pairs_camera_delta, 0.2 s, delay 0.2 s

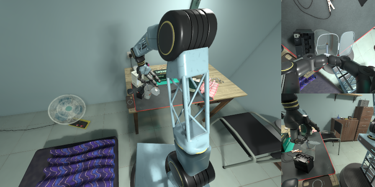R 56 -95 846, 28 74 61, 85 11 -52, 0, tips 0 -13 158, 30 108 169, 0 8 160, -30 108 169. Base. Head 2 48. Camera 1496, 0 -67 -74

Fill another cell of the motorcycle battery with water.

position x=-7 y=+24 z=+30 rotation rx=-4.3 ry=+6.5 rz=-5.6 thumb thumb_x=+0 thumb_y=+3 thumb_z=-1 index index_x=+0 index_y=+1 index_z=+0 middle middle_x=+0 middle_y=-4 middle_z=-3 ring ring_x=+0 ring_y=+0 ring_z=+0 | base forward=+0 left=+0 turn_left=+0.0 | head pan=+0.1 tilt=+0.0
